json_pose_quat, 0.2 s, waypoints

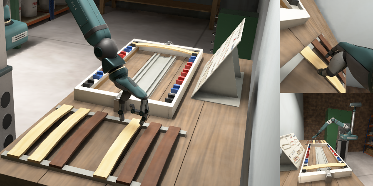R -165 -640 58, -26 0 -97, -1 -100 0, 32, tips 15 14 124, 15 79 125, 6 44 74. Base. Camera -1261 -934 649, 89 22 -40, 27 -96 7
{"arm": {"position": [-0.165, -0.640, 0.058], "rotation": [0.002, -0.992, 0.004, 0.130], "gripper": 0.032, "thumb": [0.015, 0.014, 0.124], "index": [0.015, 0.079, 0.125], "middle": [0.006, 0.044, 0.074]}, "base": [0.000, 0.000, 0.000]}

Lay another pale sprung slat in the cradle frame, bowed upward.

{"base": [-0.009, 0.000, 0.000]}
